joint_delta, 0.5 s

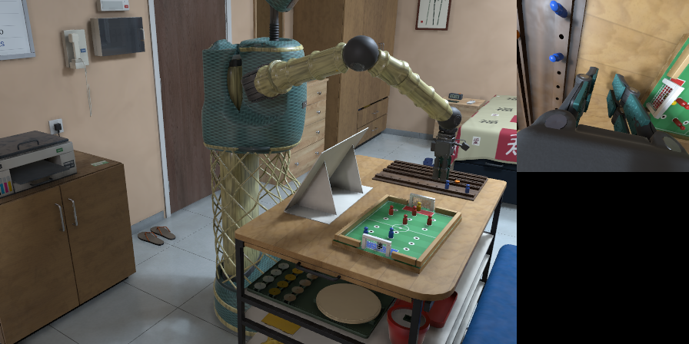R joints 113 26 43 90 115 57 61, 818 -144 108, -1 -1 -100, -23 -97 1, 28. Torso joints 725. Base. Camera 827 -1996 749, -37 86 -34, 92 39 -1

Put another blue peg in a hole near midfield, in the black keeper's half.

R462420530429519507518500 B500500500
